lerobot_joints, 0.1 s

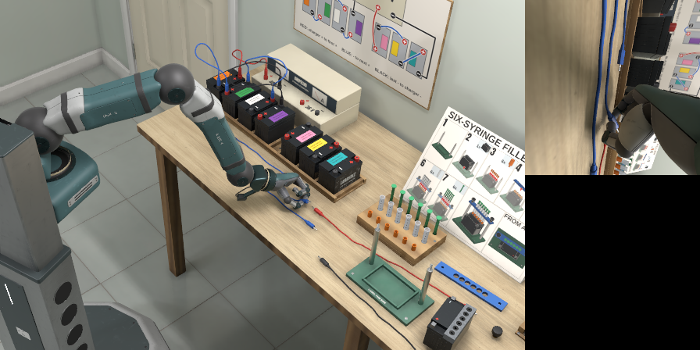R joints 48 69 91 -41 -63, 507 -520 791, -2 -79 -62, 100 -4 2, 0, tips 17 36 105, 19 57 107, 6 44 63. Torso joints 677. Base. Camera -800 -1076 2226, 64 35 -68, 49 -87 2
{"j1.pos": 47.7, "j2.pos": 68.5, "j3.pos": 90.7, "j4.pos": -40.9, "j5.pos": -63.2, "grip.pos": 0, "thumb_x.pos": 17.5, "thumb_y.pos": 35.8, "thumb_z.pos": 105.2, "index_x.pos": 18.5, "index_y.pos": 56.8, "index_z.pos": 107.1, "middle_x.pos": 6.5, "middle_y.pos": 44.3, "middle_z.pos": 63.4, "t1.pos": 676.5, "forward.pos": 0.0, "left.pos": 0.0, "turn_left.pos": 0.0}

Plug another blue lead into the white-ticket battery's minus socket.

{"j1.pos": 47.3, "j2.pos": 61.8, "j3.pos": 96.1, "j4.pos": -39.5, "j5.pos": -63.1, "grip.pos": 0, "thumb_x.pos": 19.5, "thumb_y.pos": 47.8, "thumb_z.pos": 99.2, "index_x.pos": 21.5, "index_y.pos": 43.8, "index_z.pos": 99.1, "middle_x.pos": 6.5, "middle_y.pos": 45.3, "middle_z.pos": 62.4, "t1.pos": 676.7, "forward.pos": 0.1, "left.pos": 0.0, "turn_left.pos": 0.0}
